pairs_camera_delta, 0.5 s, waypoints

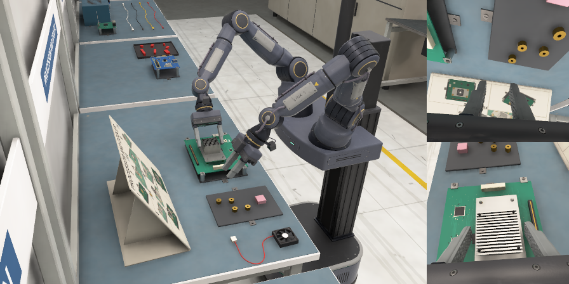R -11 3 1592, 18 97 -19, -96 13 -23, 78. L 49 95 1375, -60 76 26, 34 54 -77, 34. Base. Camera 908, 0 -86 -52

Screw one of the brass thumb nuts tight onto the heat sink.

R: position x=-18 y=-63 z=+20 rotation rx=+0.2 ry=+8.4 rz=+5.3 | L: position x=-15 y=+19 z=-8 rotation rx=+26.6 ry=-31.0 rz=-23.5 | base forward=+0 left=+0 turn_left=+0.0
